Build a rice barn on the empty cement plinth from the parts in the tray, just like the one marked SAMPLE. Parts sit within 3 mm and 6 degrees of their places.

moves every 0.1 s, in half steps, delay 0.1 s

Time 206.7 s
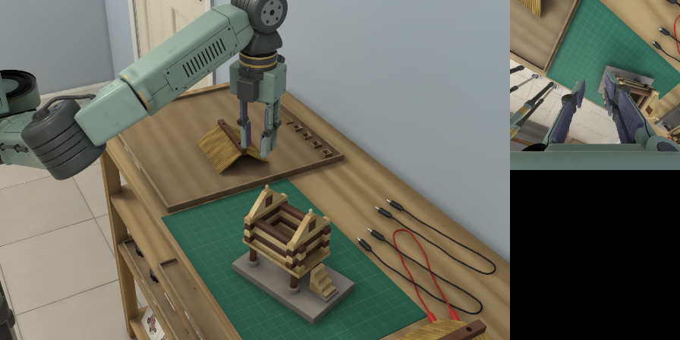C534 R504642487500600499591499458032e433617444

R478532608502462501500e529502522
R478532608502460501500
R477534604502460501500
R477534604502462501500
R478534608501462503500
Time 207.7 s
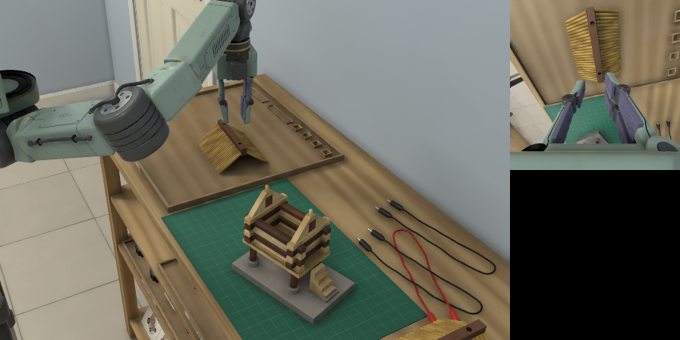C534 R492660544500600499596500528032e454622464

R490538551502478501500
R494532525500488500500
R498522508501494498500
R499512502
R501502498502500501500
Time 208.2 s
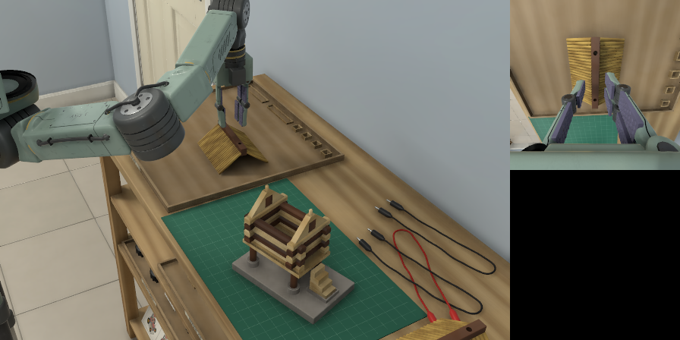C534 R490668553500600500591500542032e459626471

R500500500
hold
R500506500
R500520500
R502532501
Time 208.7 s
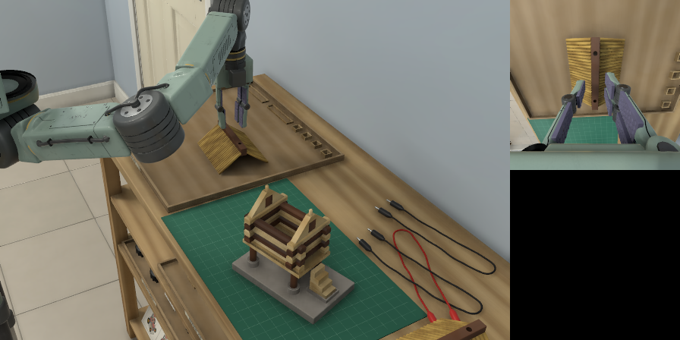C534 R490669553500600500591500542032e459626470

R500532500
R500526500
R500516500
R500508500
hold
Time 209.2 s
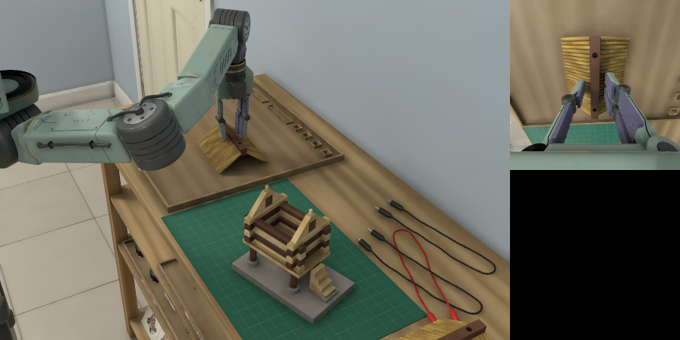C534 R490676553500600500591500542032e460630470

hold
R500500500500500500468
hold
hold
hold
hold
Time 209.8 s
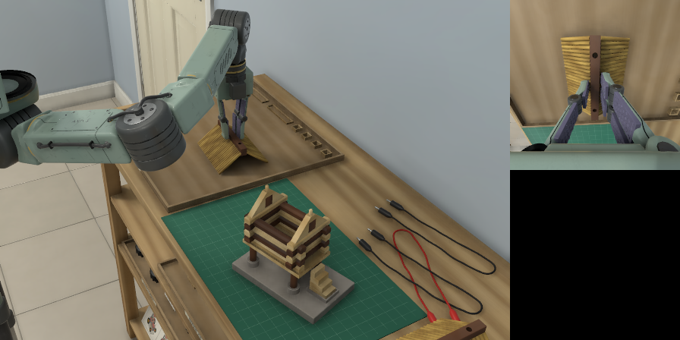C534 R490676553500600500591500542015e460630469

hold
hold
hold
hold
hold
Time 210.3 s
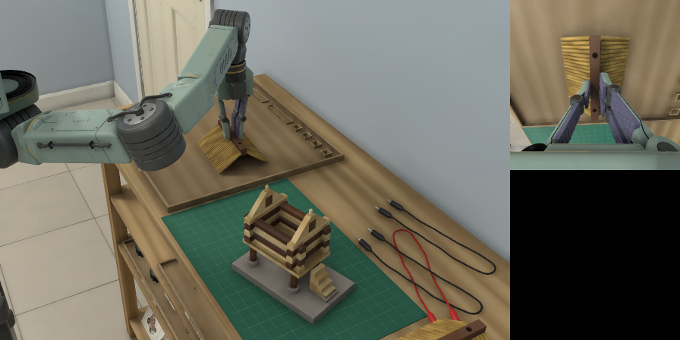C534 R490676553500600500591500542013e460630469

R500486500
R501468498500498500500
R499440491500496500500
R496420480500492500500
R492408460500488500500
